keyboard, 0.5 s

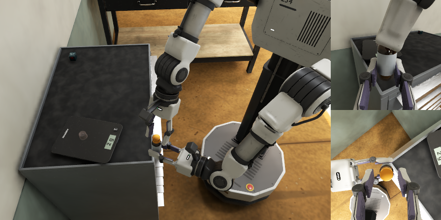R -24 615 401, -18 94 -30, -86 0 51, 44. L -31 683 397, -90 5 44, 44 0 90, 27. Camera 780, 0 78 63, 100 0 0

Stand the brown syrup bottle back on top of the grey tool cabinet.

R> a1 f20 L> x27
